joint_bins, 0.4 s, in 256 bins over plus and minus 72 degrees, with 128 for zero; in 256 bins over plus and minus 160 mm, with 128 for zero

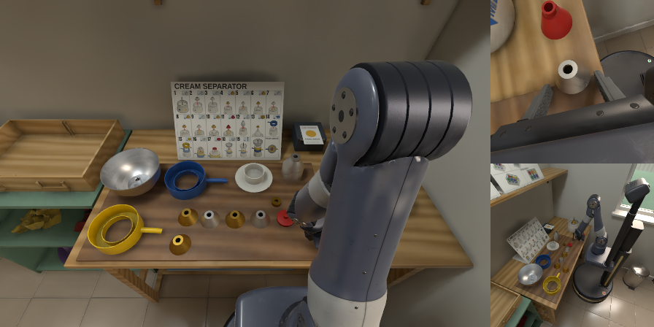R joints -4 29 131 -59 38 -34, 294 -103 30, -1 -53 -85, -100 0 1, 74. Torso joints 436. Base. Head 0 48. Camera 20 154 680, 67 0 -74, 0 -100 0

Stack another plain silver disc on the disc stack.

154 121 126 152 111 81 171 128 128 128 128 128 128
